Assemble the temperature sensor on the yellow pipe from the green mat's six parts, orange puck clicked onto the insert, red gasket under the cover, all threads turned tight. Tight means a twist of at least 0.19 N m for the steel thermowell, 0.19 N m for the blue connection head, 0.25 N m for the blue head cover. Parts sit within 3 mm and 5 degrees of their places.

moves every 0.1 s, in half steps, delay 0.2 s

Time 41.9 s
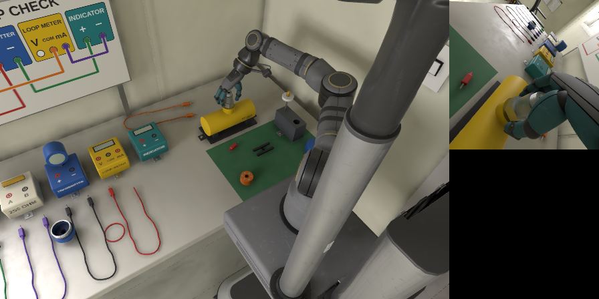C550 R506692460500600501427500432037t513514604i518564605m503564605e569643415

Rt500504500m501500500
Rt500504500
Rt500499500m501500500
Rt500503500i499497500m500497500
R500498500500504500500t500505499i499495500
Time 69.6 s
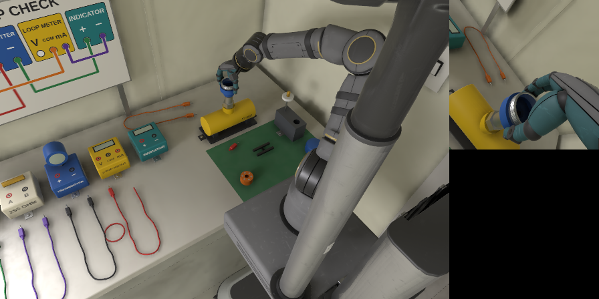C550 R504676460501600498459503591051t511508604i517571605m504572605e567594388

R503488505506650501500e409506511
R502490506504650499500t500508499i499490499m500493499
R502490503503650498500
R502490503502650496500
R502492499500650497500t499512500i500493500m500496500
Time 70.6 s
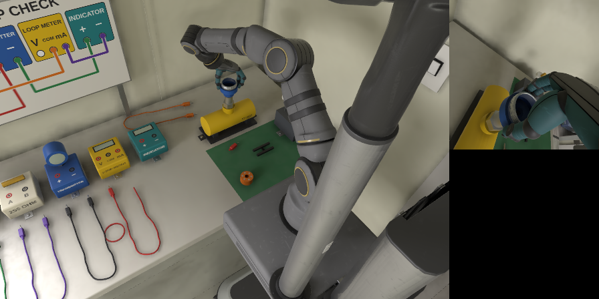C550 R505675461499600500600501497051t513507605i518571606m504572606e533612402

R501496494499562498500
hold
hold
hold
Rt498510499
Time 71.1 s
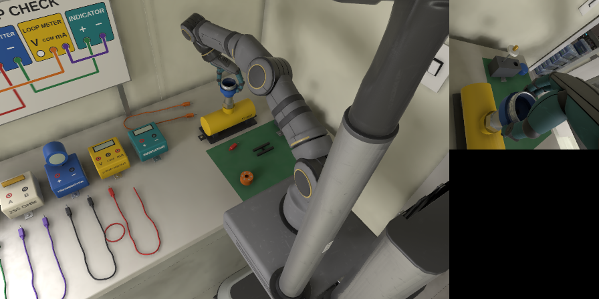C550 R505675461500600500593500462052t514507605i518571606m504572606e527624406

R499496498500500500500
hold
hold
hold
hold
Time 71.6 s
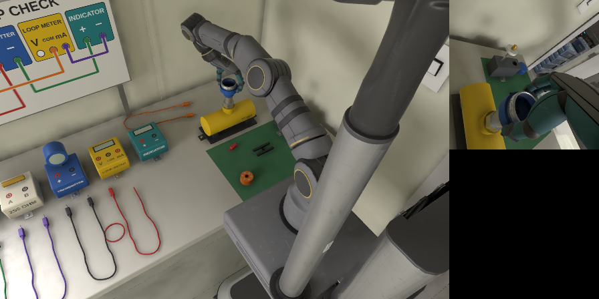C550 R505675461501600500592500461052t514507605i518571606m504572606e527624406

Rt499505500i499496500m500497499
Rt501500500i500499500m500499500
Rt500499500i500501500m500501500
Rt500498500i500502500m500502500
Rt499498500i500502500m500502500
Rt499497500i500502500m500503500
Rt499496500i499505500m500505500
Rt499496500m499504500
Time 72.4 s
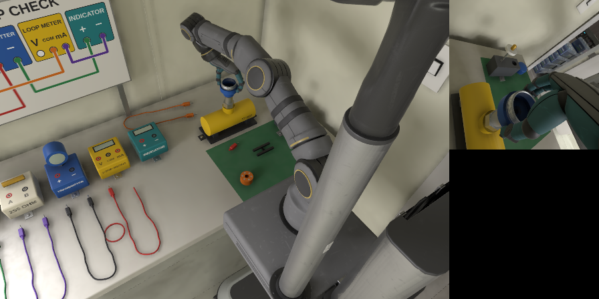C550 R505674460500600500592500462059t514503605i519575606m504575606e527624406

Rt499497500
hold
R502500499500488500500t499500500
R500500500500466500500
R500498500500432500500
R498498501500396500500
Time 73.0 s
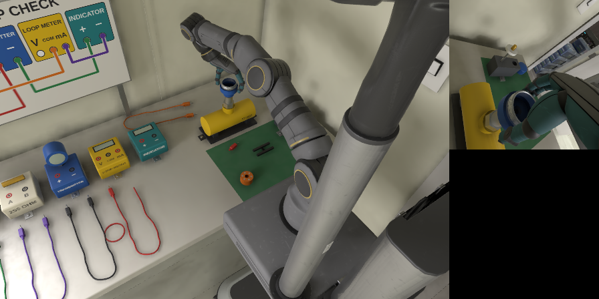C550 R505674460500600500593500464066t513500605i518579606m503578606e528622405

R498498501500370500500
R499498498500354500500
R500498497500350500500e576396434
R499498496500348500500
R499498496500348500500
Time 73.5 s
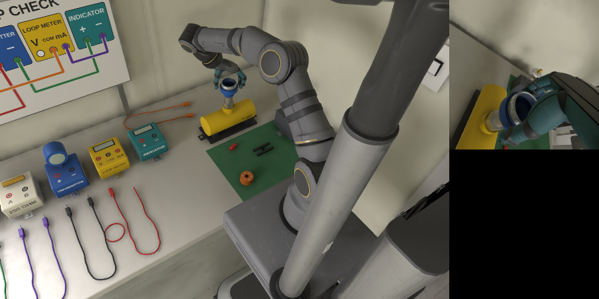C550 R505674461500600500593500537066t513500605i518579606m503578606e537602395

R498500494500346500500
R500500493500346500500e575452439
R500502493500348500500
R501502494500350500500e600498495
R502502499501352502500
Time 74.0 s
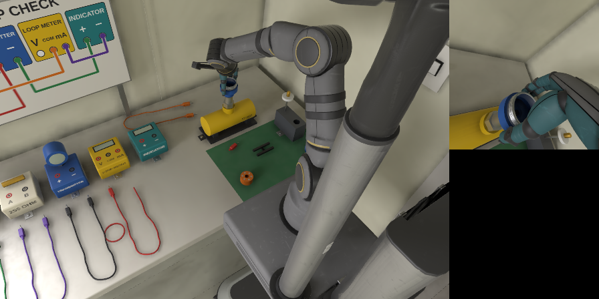C550 R504675460501600499504501600066t513500605i518579606m503578606e552590383

R502498503502352503500
R503490508502352506500
R504484509501352509500
R506484508500350507500
R507490507499348506500
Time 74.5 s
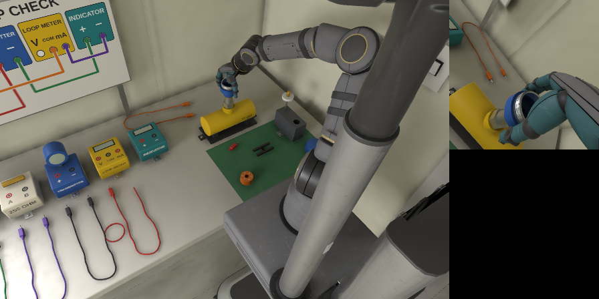C550 R504676459504600499423503564066t513500605i518579606m503578606e580606395

R507498503498346504500
R506502501495346503500e408606578
R504504499494346502500
R502504499494356502500t500503500i500497500m500496500
R500504497494378499500
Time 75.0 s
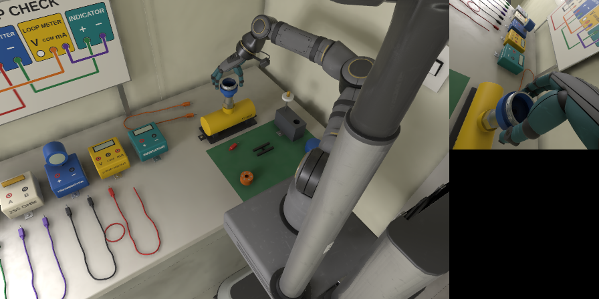C550 R505674460501600502409502458066t513500605i518579606m503578606e575631411

R499504496494410499500i500497500m500496500
R501502494496448498500t500503500i500497500m500495500
Ri500497500m500495500
Rt500503500i500497500m500495500
Rt500503500i500497500m500500499
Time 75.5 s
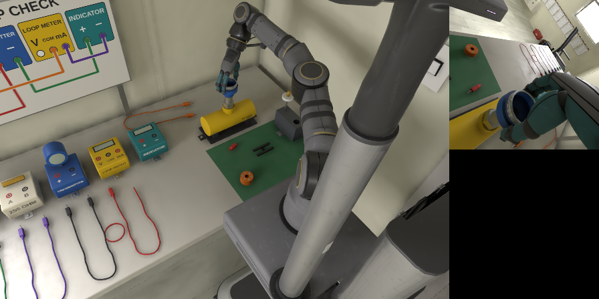C550 R505674460499600501447500415057t513504605i518574606m503573606e553635416

Ri500497500
Rt500499500i500501500m501499500
R502500499500520500500t500503500i500498500m501496500
R502500499500546500500t500508500i500495500m500494500e570498502
R502500499500584500500t501512499i500493499m500494499
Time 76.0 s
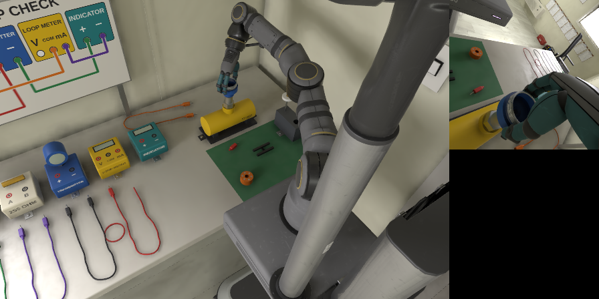C550 R505674460500600500447500415055t513505605i517573606m503572606e553635416

R500500497498616501500i500494500
R499498498500638503500t502512500i500493500m500493499
R498498497500648503500t502511500e640442437
R498498497498652504500
R498498497498654504500
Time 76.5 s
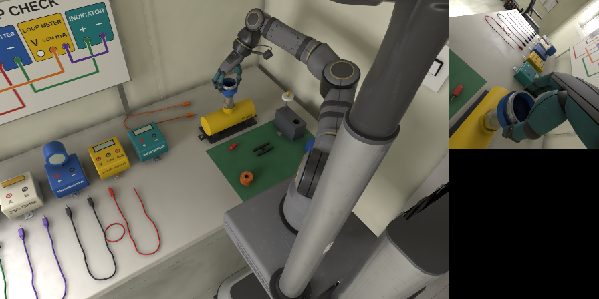C550 R505675460502600501404502471052t513507605i518572606m503571605e578630410

R498500497499654506500
R497504495500654503500
R497506495500650503500e363322391
R498504497500648503500
R500498500502650503500t505512499e331406414
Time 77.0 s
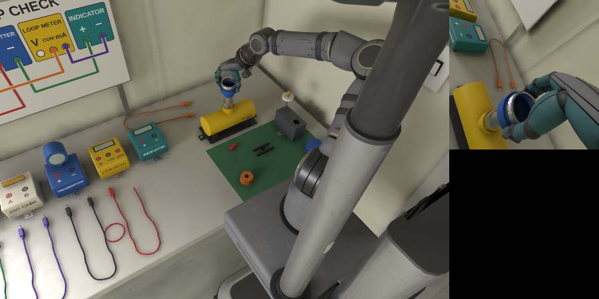C550 R505676460502600498434503575052t510506605i518571606m502571605e576601393

R500488503505652504500
R501486504507654503500
R499488506507654500500
R499488506506656498500
R500490503505656497500e423562565
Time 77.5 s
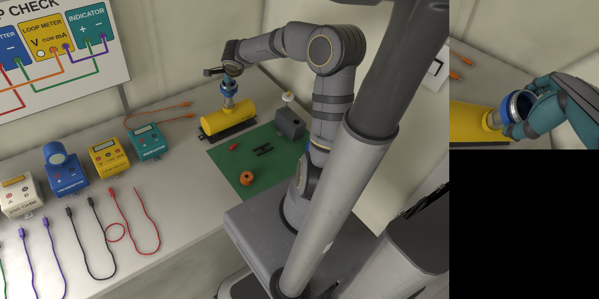C550 R505676460500600498519503598051t514508605i518571606m503572605e550591384

R500490503503656498500e423576572
R500490500503654498500e423590572
R500490500500654497500
R502492499500652497500t502510500i499495499m501495499
R502492499500636497500t501504500i499498500m500498500
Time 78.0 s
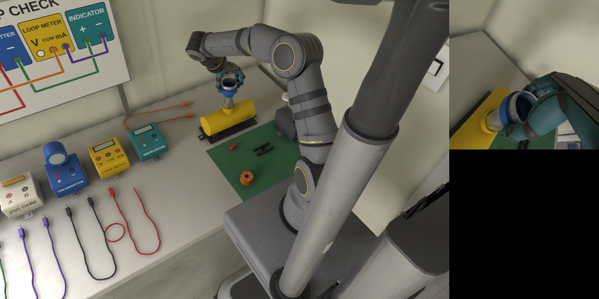C550 R505676461499600499597501523052t513507604i518571606m503571606e536605398

R500492497500610497500t500499500i501500500m500500499
R500492497500556497500i500501500m500501500
R500494497499498498500t501498500i500501500m500501500
R499498498500438500500t501498500i500502500m500502500e527440479
R497498500500392500500t500495500i500504500m500504500
